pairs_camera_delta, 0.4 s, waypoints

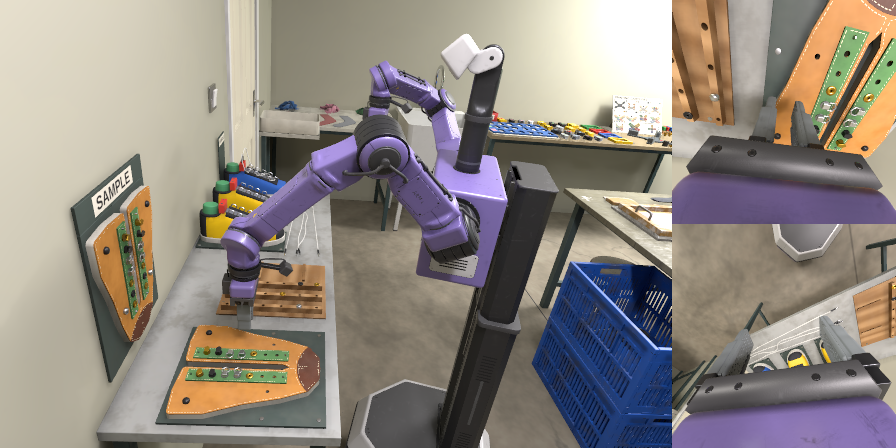R 122 -250 1376, -8 89 45, -25 42 -87, 94. L -204 216 979, -8 89 45, 4 45 -89, 24. Base. Camera 707, 8 -89 -45

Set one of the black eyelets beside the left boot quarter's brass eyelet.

R: position x=+0 y=+0 z=+0 | L: position x=-67 y=-70 z=+135 rotation rx=+0.2 ry=+0.0 rz=+0.2 | base forward=+0 left=+0 turn_left=+0.0
